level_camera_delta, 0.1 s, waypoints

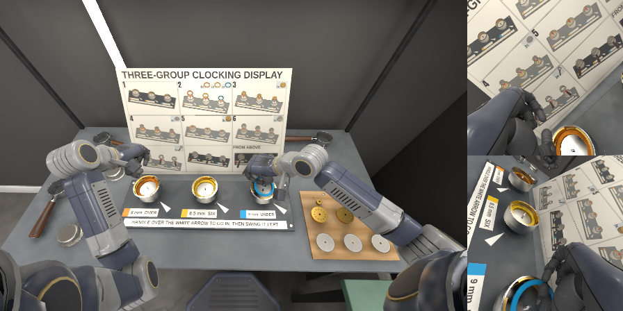R 73 592 335, -3 100 6, -86 -6 51, 0, tips 18 35 107, 20 52 108, 7 45 63, -10 42 56, -22 41 51. L -293 538 349, 0 100 1, -19 1 -98, 4, tips 18 -33 106, 18 -61 108, 7 -43 74, -10 -40 66, -21 -39 60. Base. Head 0 53. Camera 660, 0 80 60, 100 0 0

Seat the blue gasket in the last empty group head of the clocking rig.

R501507499505500509500t501505497i500496498m500500500r500500500l500500500 L500500500501501500501t500500500i501501500m500499500r500500500l500500500 B500500500 E499500
